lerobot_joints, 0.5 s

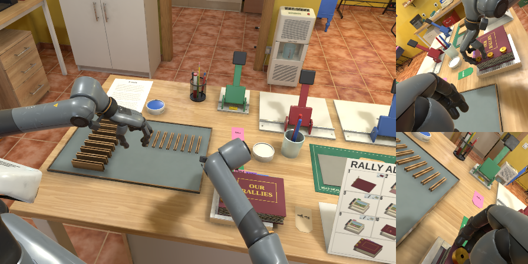R joints 55 44 -51 97 49 -69 37, 665 -84 92, -1 -1 -100, 93 37 -2, 30, tips 17 23 124, 26 70 125, 6 70 124, -13 40 67. L joints 47 83 -29 131 88 -66 20, 515 173 225, 1 1 -100, -76 65 0, 37, tips 16 -20 123, 26 -74 125, 6 -73 124, -13 -40 66. Torso joints 555. Base. Camera 12 -329 870, 66 37 -65, 50 -86 3
{"right_j1.pos": 55.1, "right_j2.pos": 43.9, "right_j3.pos": -50.7, "right_j4.pos": 97.0, "right_j5.pos": 48.9, "right_j6.pos": -68.9, "right_j7.pos": 36.6, "right_grip.pos": 32, "right_thumb_x.pos": 17.0, "right_thumb_y.pos": 23.3, "right_thumb_z.pos": 123.7, "right_index_x.pos": 25.6, "right_index_y.pos": 70.0, "right_index_z.pos": 124.7, "right_middle_x.pos": 5.6, "right_middle_y.pos": 70.3, "right_middle_z.pos": 124.3, "right_ring_x.pos": -13.1, "right_ring_y.pos": 39.7, "right_ring_z.pos": 66.7, "left_j1.pos": 47.1, "left_j2.pos": 83.2, "left_j3.pos": -29.1, "left_j4.pos": 130.5, "left_j5.pos": 87.9, "left_j6.pos": -66.4, "left_j7.pos": 19.7, "left_grip.pos": 38, "left_thumb_x.pos": 16.5, "left_thumb_y.pos": -20.2, "left_thumb_z.pos": 123.3, "left_index_x.pos": 25.9, "left_index_y.pos": -73.5, "left_index_z.pos": 124.9, "left_middle_x.pos": 5.6, "left_middle_y.pos": -73.3, "left_middle_z.pos": 124.4, "left_ring_x.pos": -13.1, "left_ring_y.pos": -40.4, "left_ring_z.pos": 66.3, "t1.pos": 554.7, "forward.pos": 0.0, "left.pos": 0.0, "turn_left.pos": 0.0}

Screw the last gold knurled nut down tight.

{"right_j1.pos": 64.0, "right_j2.pos": 38.9, "right_j3.pos": -45.4, "right_j4.pos": 71.7, "right_j5.pos": 94.3, "right_j6.pos": -75.0, "right_j7.pos": -45.2, "right_grip.pos": 22, "right_thumb_x.pos": 17.0, "right_thumb_y.pos": 29.3, "right_thumb_z.pos": 123.7, "right_index_x.pos": 25.6, "right_index_y.pos": 65.0, "right_index_z.pos": 124.7, "right_middle_x.pos": 5.6, "right_middle_y.pos": 66.2, "right_middle_z.pos": 124.3, "right_ring_x.pos": -13.2, "right_ring_y.pos": 39.7, "right_ring_z.pos": 66.0, "left_j1.pos": 47.1, "left_j2.pos": 83.2, "left_j3.pos": -29.2, "left_j4.pos": 130.5, "left_j5.pos": 87.8, "left_j6.pos": -66.4, "left_j7.pos": 19.7, "left_grip.pos": 38, "left_thumb_x.pos": 16.6, "left_thumb_y.pos": -19.5, "left_thumb_z.pos": 123.5, "left_index_x.pos": 25.9, "left_index_y.pos": -73.0, "left_index_z.pos": 125.0, "left_middle_x.pos": 5.6, "left_middle_y.pos": -73.0, "left_middle_z.pos": 124.5, "left_ring_x.pos": -13.3, "left_ring_y.pos": -40.7, "left_ring_z.pos": 66.2, "t1.pos": 555.0, "forward.pos": 0.0, "left.pos": 0.0, "turn_left.pos": 0.0}
